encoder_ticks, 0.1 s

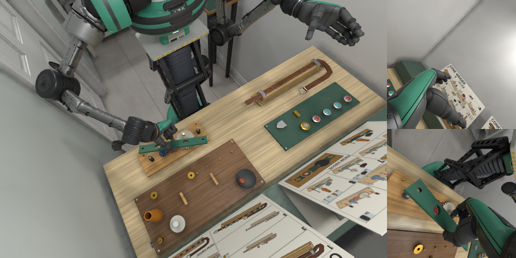R joints 30 62 -37 108 91 -86 -136, 402 -245 113, 48 24 -84, -85 37 -38, 18, tips 16 23 124, 16 68 126, 6 45 63, -10 43 56, -22 42 51. L joints 3 -1 16 140 19 -55 74, 486 260 391, 80 -60 -5, -60 -80 -2, 96, tips 15 12 123, 21 -106 124, 4 -106 125, -13 -107 122, -28 -104 102. Torso joints 398. Base. Camera 684 -247 770, -40 14 -91, 51 86 -9
2389,2755,1632,3274,3081,1064,498,18,16,23,124,16,68,126,6,45,63,-10,43,56,-22,42,51,2077,2035,2232,3643,2268,1422,2888,96,15,12,123,21,-106,124,4,-106,125,-13,-107,122,-28,-104,102,398,0,0,2048

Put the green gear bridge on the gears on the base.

2402,2750,1621,3268,3092,1017,405,3,18,46,118,19,45,118,6,45,63,-10,42,56,-21,42,51,2077,2035,2232,3643,2268,1422,2888,96,15,12,123,21,-106,124,4,-106,125,-13,-107,122,-28,-104,102,398,0,0,2048
